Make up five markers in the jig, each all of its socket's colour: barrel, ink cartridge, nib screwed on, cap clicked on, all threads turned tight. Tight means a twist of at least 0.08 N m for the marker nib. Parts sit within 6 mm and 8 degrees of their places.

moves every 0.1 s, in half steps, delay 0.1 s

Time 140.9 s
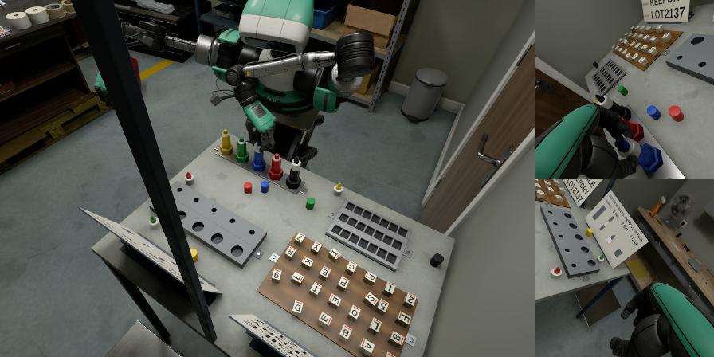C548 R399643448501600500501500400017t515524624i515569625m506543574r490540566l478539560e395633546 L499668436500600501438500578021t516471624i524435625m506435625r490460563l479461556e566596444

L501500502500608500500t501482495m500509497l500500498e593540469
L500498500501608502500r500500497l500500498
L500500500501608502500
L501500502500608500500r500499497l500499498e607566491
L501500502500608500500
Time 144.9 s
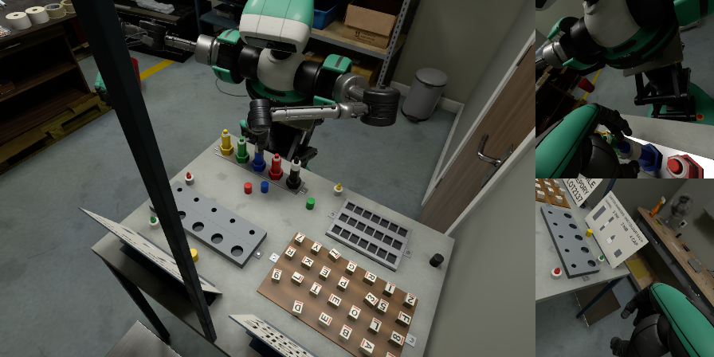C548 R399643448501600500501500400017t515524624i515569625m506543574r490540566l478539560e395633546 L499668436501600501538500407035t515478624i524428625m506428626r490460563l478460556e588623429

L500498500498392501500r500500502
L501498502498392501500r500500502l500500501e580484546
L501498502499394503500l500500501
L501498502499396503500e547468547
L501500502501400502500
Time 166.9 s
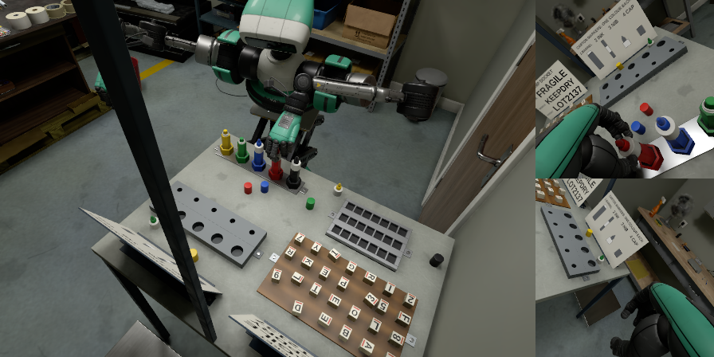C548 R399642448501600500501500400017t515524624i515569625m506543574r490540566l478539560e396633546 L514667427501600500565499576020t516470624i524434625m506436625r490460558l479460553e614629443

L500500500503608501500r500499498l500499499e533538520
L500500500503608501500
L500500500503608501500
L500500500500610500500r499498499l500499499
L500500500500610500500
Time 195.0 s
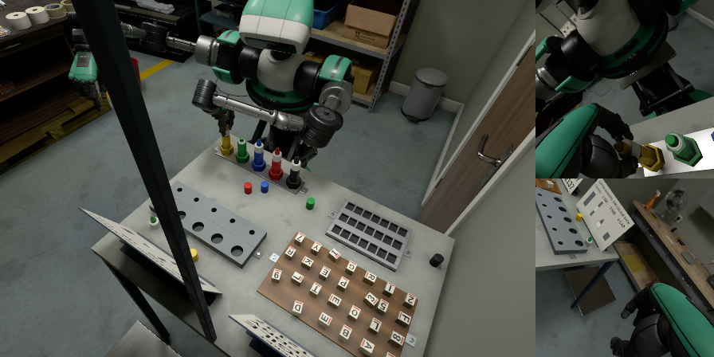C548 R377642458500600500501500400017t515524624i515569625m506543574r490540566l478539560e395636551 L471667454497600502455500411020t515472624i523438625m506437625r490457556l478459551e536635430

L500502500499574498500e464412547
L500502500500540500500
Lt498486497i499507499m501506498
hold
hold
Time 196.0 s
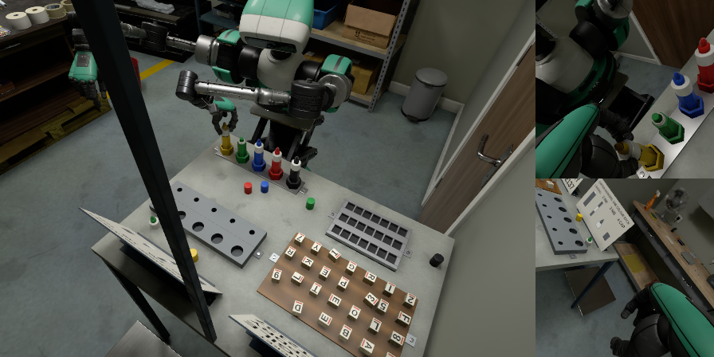C548 R377642458500600500501500400017t515524624i515569625m506543574r490540566l478539560e395636551 L471667455498600503426500433024t515475625i524437626m506435625r490457556l478459551e532624436

L500500500499434498500i500497500m500497500
L500498500499410498500t500506500i500491500m500493500r500501502l500501501
L503500501500396500500t500504500i500493500r500503504l500501503e578512461
L500498500500392500500t500502500r500502506l501503504e588520462
L500496500500392500500r500500504l501501505
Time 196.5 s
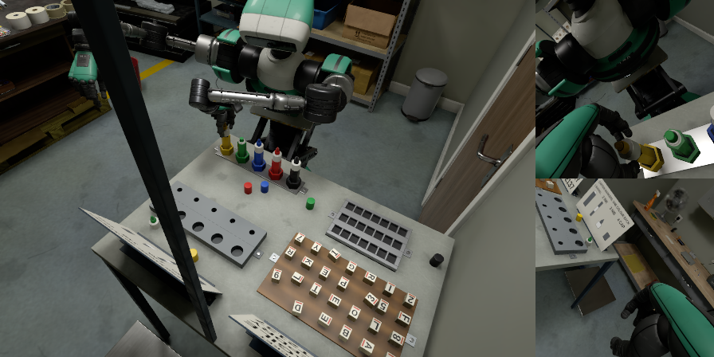C548 R377643458500600500501500400017t515524624i515569625m506543574r490540566l478539560e395636551 L471668455499600500486500401036t515479624i524428626m506429625r490459559l478460553e548625428

L500496500500390500500r500500503e596482489
L501496502502390499500r500500502l500500502
L501496502502390499500r500500502l500500502e587448518
L500496500501392502500r500500502
L500498500499392503500r500500502l500500502e561412552
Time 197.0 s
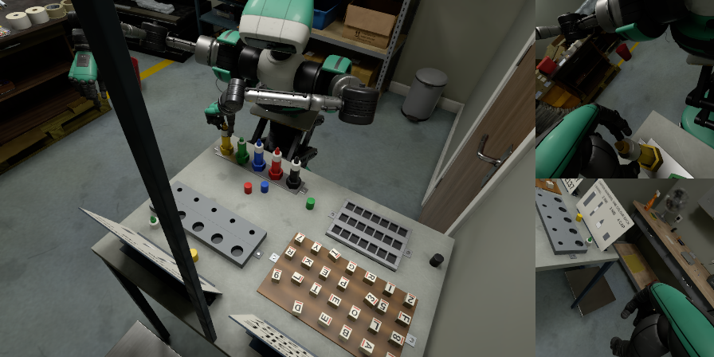C548 R377642458500600499501499400017t515524624i515569625m506543574r490540566l478539560e395636551 L471667454501600500576499434036t515479624i524428626m506428625r490459564l478461558e571615430

L501498502501392502500
L501496502500402500500e513384595
L501498502498414501500
L500500500498418501500l501500500e478416597
L500500500498420501500
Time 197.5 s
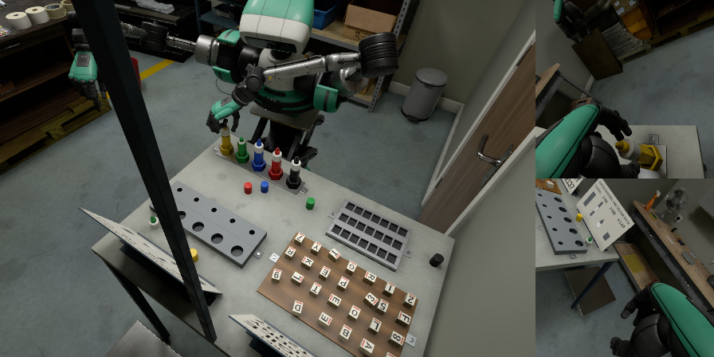C548 R377642458500600500501500400017t515524624i515569625m506543574r490540566l478539560e395636551 L471667455501600501599499517036t515479624i524428626m506428625r490459565l478461559e574589453

L499500498500422500500
L499498498500416500500e457488516
L499498498500402500500e438498505
L498498501498394501500e420510490
L499500503500390500500e406528476
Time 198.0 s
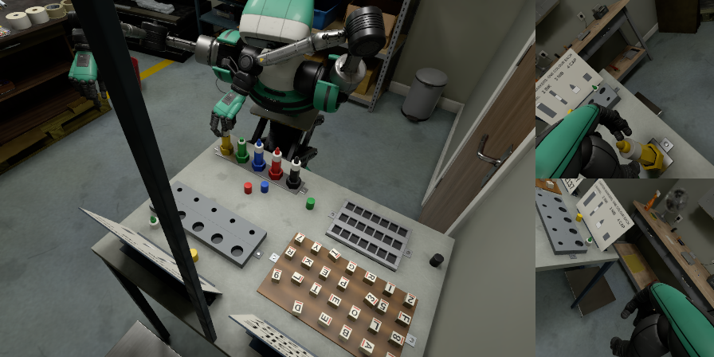C548 R377642458500600500501500400017t515524624i515569625m506543574r490540566l478539560e395636551 L471667454500600501556499583036t515479624i524428626m506428625r490459566l479461559e560587457

L498500501500390500500e401544468
L500502500501390497500e401552472
L501502502501392497500e409542495
L501500504501392497500e418548491
L501500504500396500500e428570473
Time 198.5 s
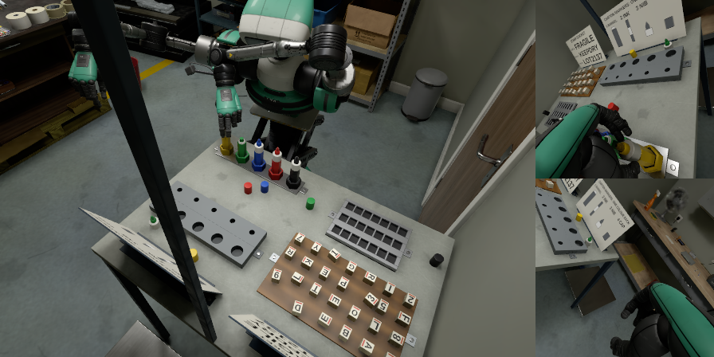C548 R377642458500600500501500400017t515524624i515569625m506543574r490540566l478539560e395636551 L470667454499600500462499592036t515479624i524428626m506428625r490459566l479461559e537598452

L501502502502406499500e446564475
L502504499501434497500
L502500499499468498500
L503500501500492500500
L501498502
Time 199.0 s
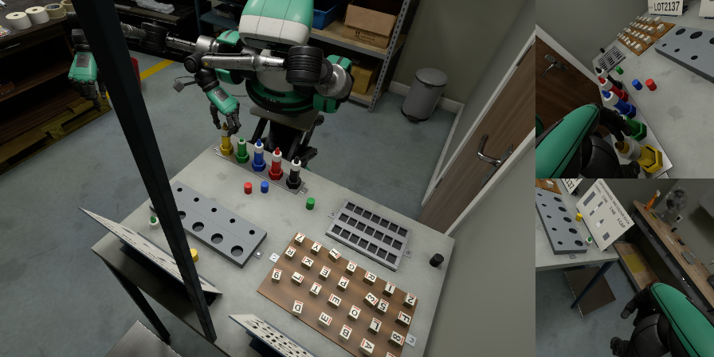C548 R376642458500600500501500400017t515524624i515569625m506543574r490540566l478539560e395636551 L471667454500600500416500555036t515479624i524428626m506428625r490459566l479461559e529606449

hold
Lt500495500i500506500m500505500
L499500498500504500500
L502500499500506500500i500506500m500505500
Lt500496500i500505500m500505500
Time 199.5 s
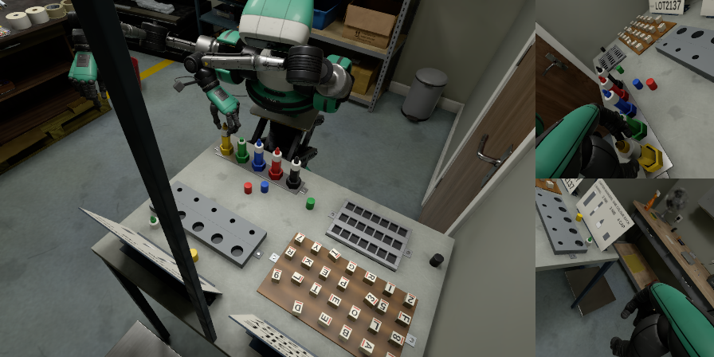C548 R377642458500600500501500400017t515524624i515569625m506543574r490540566l478539560e395636551 L470667454500600500418500557027t515475624i524433626m506432625r490459566l479461559e529606449

L500498500500506500500
L500498500500508500500t500501500i500502500m501500500
L501500502502524499500t500493498i499504498m500502498r500500499l500500499
L501502502500552500500t501485496i499507497m500506497r500500497l500500497
L500500500501578502500t502483495i499508497m499507497e540474494
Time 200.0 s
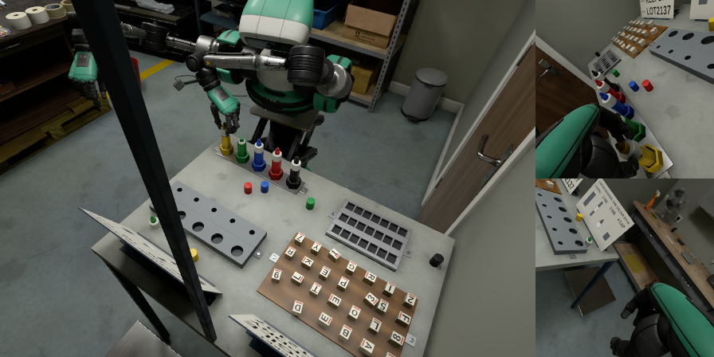C548 R376642458500600500501500400017t515524624i515569625m506543574r490540566l478539560e395636551 L470667454500600501427500568023t515474624i524436625m506435625r490459565l479461559e532606448

L500498500500596500500t501487496i499507498m500506498r500500497l501500497e559466492
L502500499500606500500t501486496i498508498m500507498r500500497
L501500502500608500500t500484496i498509498l501499498
L500500500500608500500t501483495m500508497r500500497l500499498
L500500500500608500500i499510497l500500498
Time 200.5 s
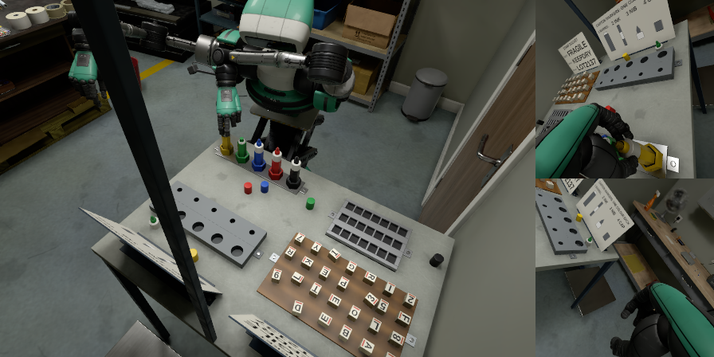C548 R377642458500600499501499400017t515524624i515569625m506543574r490540566l478539560e395636551 L470667454500600501509499600021t516472624i524436625m506436625r490459560l479460555e550604440

L501500502500608500500r500499497l500500498
L503500501500608500500e590554455
L502500499500608500500
L500500500500608500500t500483495i498509497r499499499l500499499
L500500500502606499500
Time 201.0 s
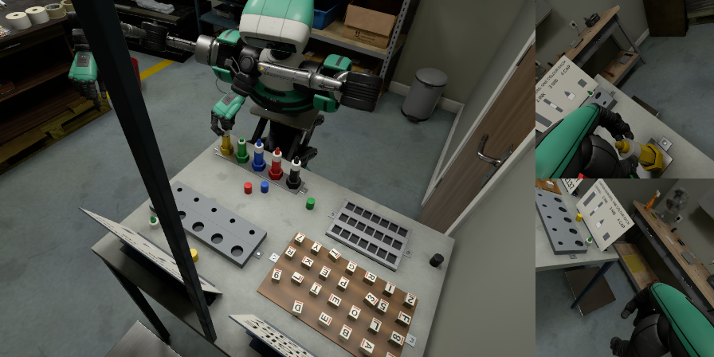C548 R377642458500600499501499400017t515524624i515569625m506543574r490540566l478539560e395636551 L470667455501600500592499538020t516472624i524437625m507436624r490458557l479460552e571619428

L500500500502604499500e530564477
L500500500500606500500r500499499l500499499
L500500500500608500500
L500500500502608499500
L500500500502608499500
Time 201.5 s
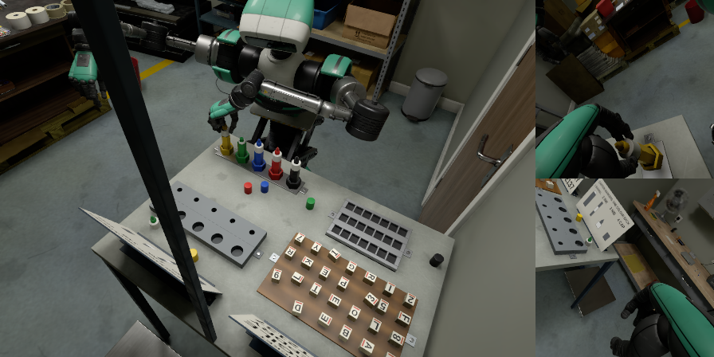C548 R377642458500600499501499400017t515524624i515569625m506543574r490540566l478539560e395636551 L471667454501600500589499455020t515472624i524437625m507436624r490457556l478458551e569636423

L500500500500610500500e421534499
L500500500498610501500
L501500502498610501500e405504515
L500500500500610500500e404492524
L500500500499610498500e405480532
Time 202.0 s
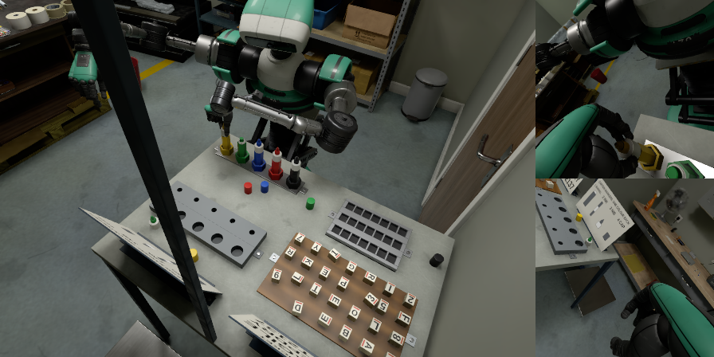C548 R377642458500600500501500400017t515524624i515569625m506543574r490540566l478539560e395636551 L471667454500600501511501401020t515472624i524437625m507436624r490457556l478458551e547641425

L501500502497610499500e414456539
L501500502497604499500e431436544
L500498500497594499500e451408552
Re501502502 L500498500496570499500e467410550
L502498499496534499500
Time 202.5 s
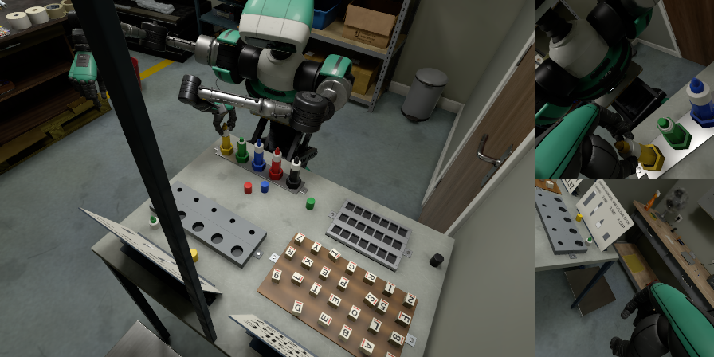C548 R377643458500600500501500400017t515524624i515569625m506543574r490540566l478539560e395636551 L470667455500600501425501434020t515472624i524437625m507436624r490457556l478458551e531624436

L502498499497510499500
hold
hold
L500500500
Lt500485496i499507498m499506498
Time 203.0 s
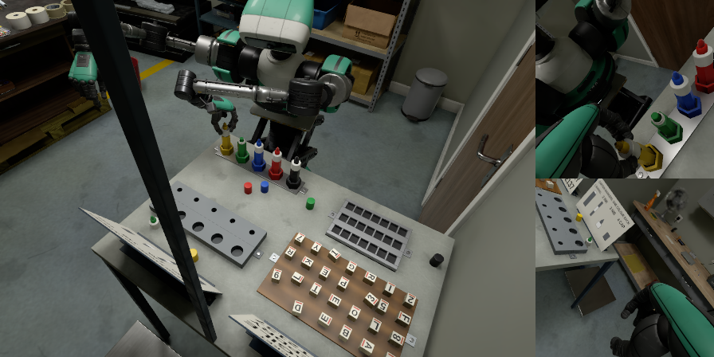C548 R377642458500600500501500400017t515524624i515569625m506543574r490540566l478539560e395636551 L471667454500600500422500438020t515472624i524437625m507436624r490457556l478458551e530622438

L500500500500498500500t500494498i499503499m500503499
L500498500500496500500t500501500i500499500m501500500e505492502
L500498500500494500500t500501500i500499500m501499500
L500500500500490500500t500501500i500498500m500498500
L501500502500468500500t500501500i500498500m500498500
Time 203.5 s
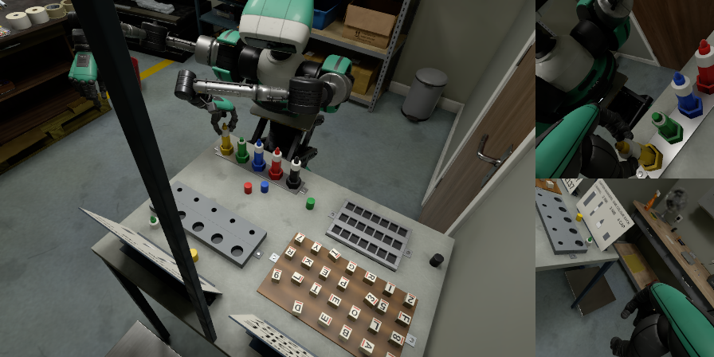C548 R377642458500600500501500400017t515524624i515569625m506543574r490540566l478539560e395636551 L470667454500600500424500435024t515474624i524435625m507434625r490457556l478458551e531622438

L503500501500438500500t500504500i500495500m500495500e539496479
L502500499500414500500t500505500i500494500m500495500r500502503l500501501
L502498499500400500500t500503500r500502506l501502505e577520455
L500496500501394502500m499498500r500502506l500502504e589542451
L502498499501390502500r500500503l500501503
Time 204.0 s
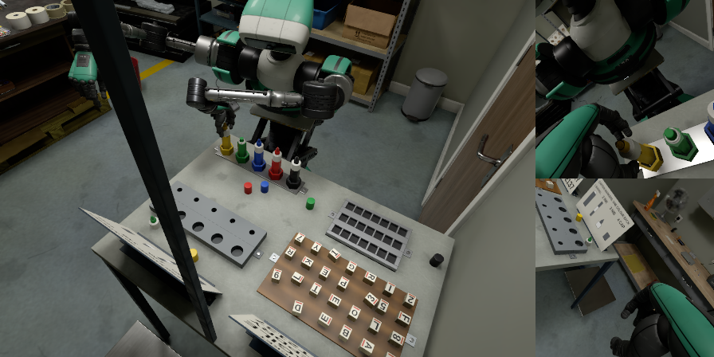C548 R377642458500600499501499400017t515524624i515569625m506543574r490540566l478539560e395637551 L471667455501600500482500402035t515478624i524429625m507429625r490459560l478460554e546625429

L500498500501390502500r500500502l501501503
L501496502501390502500r500500502l501501503e599472496
L501498504501390502500r500501503
L501498502501392502500r500500502l500500502e583440525
L501500502501394502500r500500502
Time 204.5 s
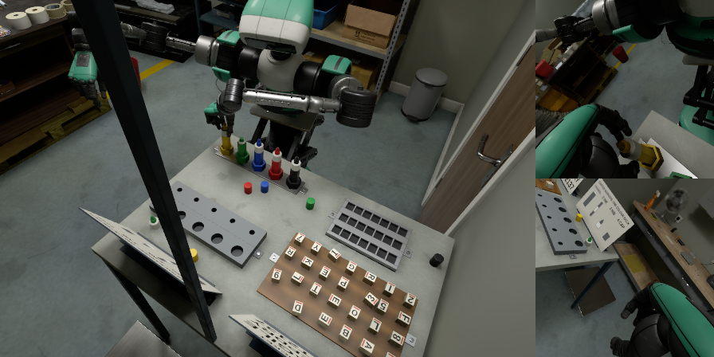C548 R377642458500600500501500400017t515524624i515569625m506543574r490540566l478539560e395636551 L471668455501600501579499439035t515478624i524428625m506428625r490460565l479462558e570618429

L500498500498394501500e546402562
L501498502498398501500e520384586
L501498504498400501500
L501498502498404501500e474390616
L499500498498408501500e466432582
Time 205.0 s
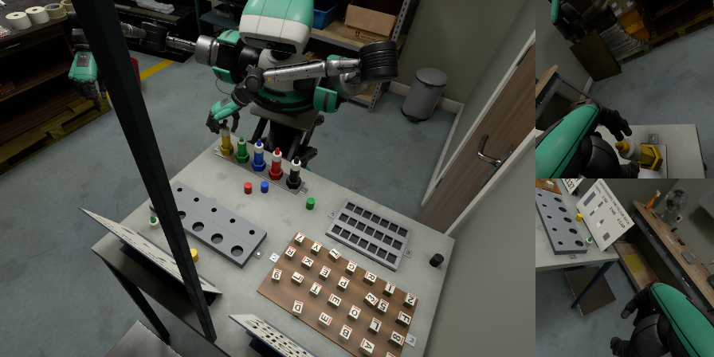C548 R377642458500600500501500400017t515524624i515569625m506543574r490540566l478539560e395636551 L471667455501600501598499518035t515478624i524428625m506428625r490460566l479461559e573590451

L499500498498410501500
L499500498500402500500e444486522
L499498498500394500500e428502500
L498498501498392501500e413520482
L498500501498392501500e404536471
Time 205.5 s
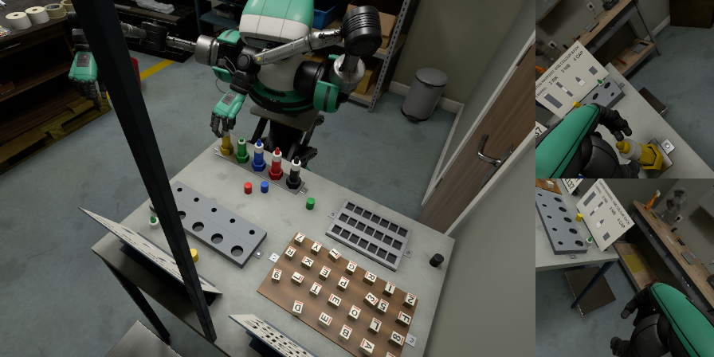C548 R377642458500600500501500400017t515524624i515569625m506543574r490540566l478539560e395636551 L471667454500600501548499588035t515478624i524428625m506428625r490460566l479461559e558587456

L501500502500390500500e400552464
L501500502501390497500e404548481
L501500502501390497500e412544498
L501500502502392499500e424560483
L501500502502402499500e438570469
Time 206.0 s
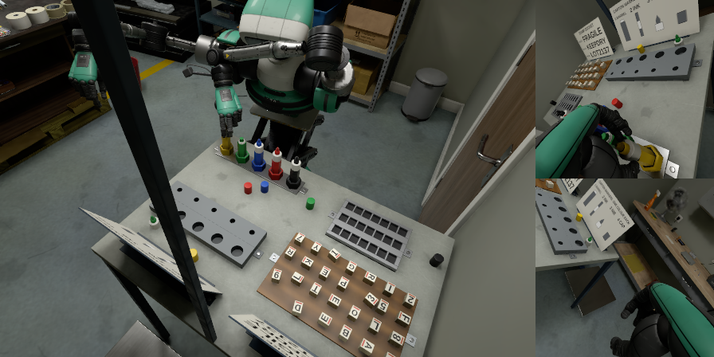C548 R377643458500600500501500400017t515524624i515569625m506543574r490540566l478539560e395636551 L470667454499600500452499588035t515478624i524428625m506428625r490460566l479461559e535600451

L502502499501418497500
L501502502501452497500
L501500502500482500500
hold
hold
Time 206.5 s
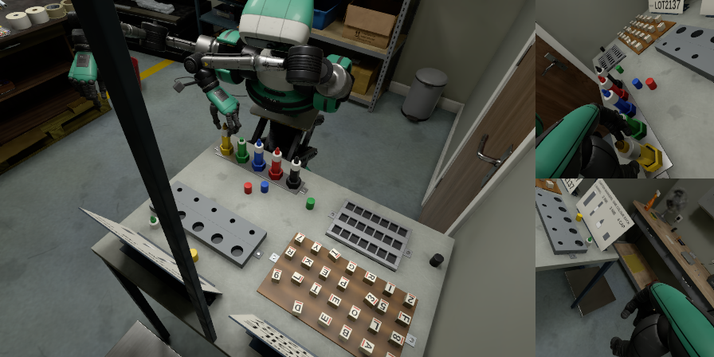C548 R377642458500600500501500400017t515524624i515569625m506543574r490540566l478539560e395636551 L470667455500600500417500555035t515478624i524428625m506428625r490460566l479461559e529606449

L502500499502504499500t500498500i500502500m500502500
L502500499502506499500t500496500i500505500m500504500
L501500502500506500500m500504500
Lt500497500i500505500m500504500
L501498502500506500500t500497500i500505500m500504500
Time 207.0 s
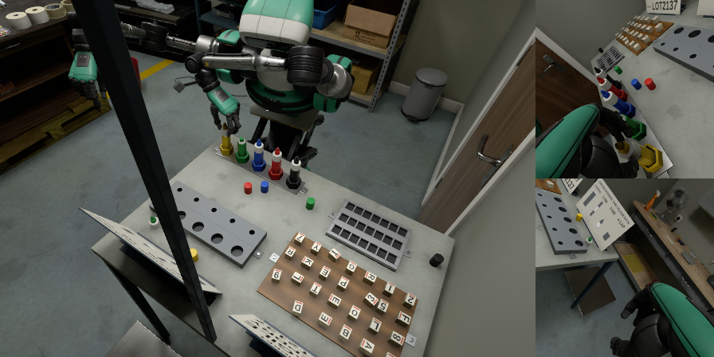C548 R377642458500600500501500400017t515524624i515569625m506543574r490540566l478539560e395636551 L471667454500600501419499558027t515475624i524433625m506432625r490460566l479461559e529606449

L500500500500514500500m500504500
L500500500500538500500t500501500i499500500m500499500
L500500500500566500500t501493499i499503499m500502499r500500499e528488490
L502500499500590500500t501485496i499507498m500505498r500500497l501499498e549470495
L502500499500602500500t501481495i499510497m500508497
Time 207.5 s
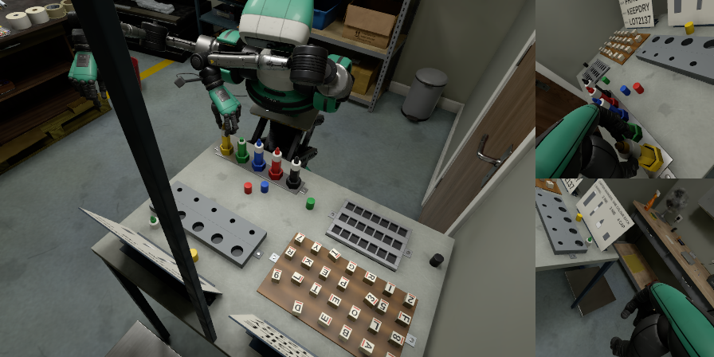C548 R376642458500600500501500400017t515524624i515569625m506543574r490540566l478539560e395636551 L470668454500600501444499583023t516473624i524435625m506435625r490460566l479461559e536603447

L503498501500606500500t501483495r500500497l501499497e574490469
L503498501500608500500t500483495i498511497m500509497r500500497e580514452
L500498500500608500500r500500497l500500498
L500500500501608502500t500483495r500500497l500500498
L502500499501608502500r500500497l500500498e593550452
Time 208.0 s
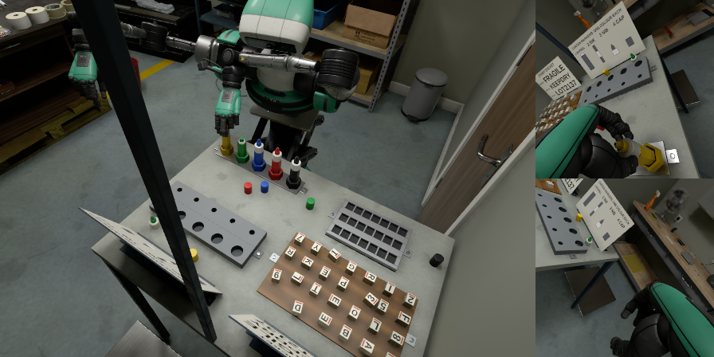C548 R377642458500600500501500400017t515524624i515569625m506543574r490540566l478539560e395636551 L470667454501600501538499593020t516471624i524437625m506436625r490460561l479460555e557607436

L503500501501608502500
L503500501500608500500r500499498l500499498
L500500500502608499500e563568469
L499500498502606499500
L499500498503604501500i499510497r499499498l500499499
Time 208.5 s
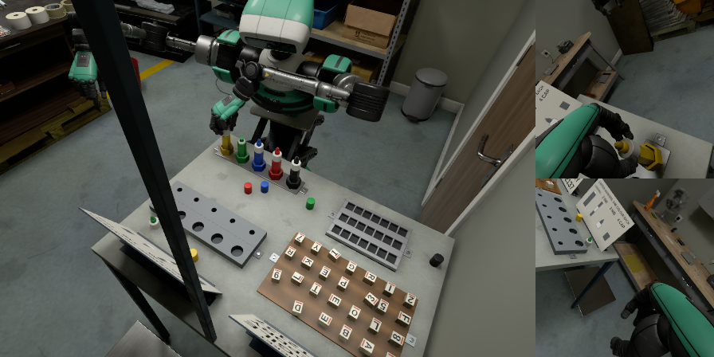C548 R377642458500600500501500400017t515524624i515569625m506543574r490540566l478539560e395636551 L471668455501600500598499520020t515471624i524437625m506436625r490459558l479459552e574623427

L501500497503604501500
L502500499502606499500
L500500500500608500500r500498499e445550488
L498500501500610500500
L500500500500610500500
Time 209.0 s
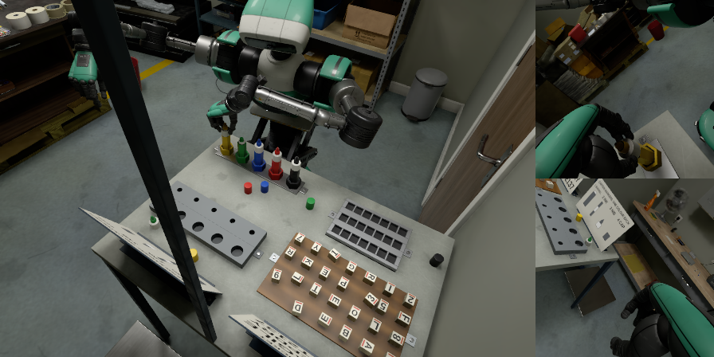C548 R377642458500600500501500400017t515524624i515569625m506543574r490540566l478539560e395636551 L471668454501600500572499431020t515471624i525437625m506436625r490457556l478458551e564639423

L500500500500610500500e406520510
L500500500500610500500e405496519
L500500500500608500500
L501500502497608499500e410470534
L501500502497608499500e426444542
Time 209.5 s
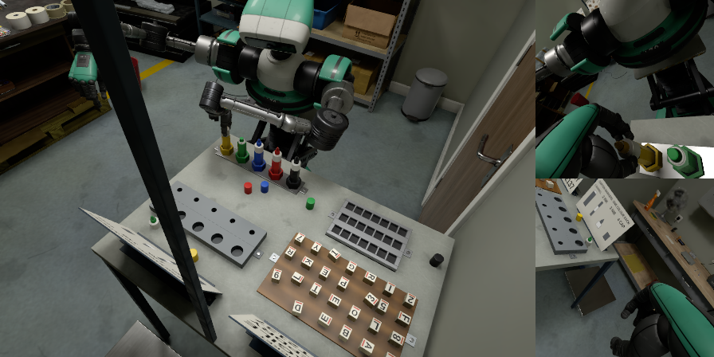C548 R377642458500600500501500400017t515524624i515569625m506543574r490540566l478539560e395636551 L471668454499600501481501402020t515472624i525437625m506436625r490457556l478458551e540639428

L500500500497600499500e438422548
L500500500497584499500e457406552
L502498499497552499500e477424542
hold
L501500497498504501500t500487497i498506498m500505498l500500499
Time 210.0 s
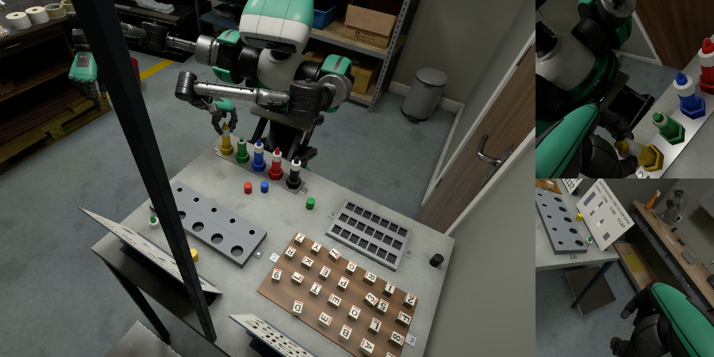C548 R376642458500600500501500400017t515524624i515569625m506543574r490540566l478539560e395636551 L471668455500600501422501437020t515472624i525437625m506436625r490457556l478458551e530622438

Lt500488497
hold
Lt500492498i499504499m500503499
L500498500500496500500t500499500i500501500m500501500
L500498500500494500500t500501500i500499500m500499500l500500501
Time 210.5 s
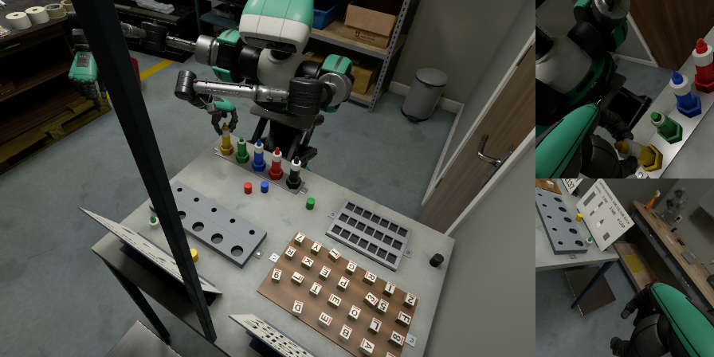C548 R377642458500600500501500400017t515524624i515569625m506543574r490540566l478539560e395636551 L471668454500600501422500437022t515473624i524436626m506435625r490457556l478458550e530622438

L500500500500492500500t500501500i500499500m500499500
L500500500500480500500t500501500i500498500m500498500
L501500502500454500500t500502500i500497500m500497500e529498485
L501500502500426500500t500506500i500492500m500494500r500502502l501501502
L502498499500406500500t500505500i500494500r500501503l501501503e567508463
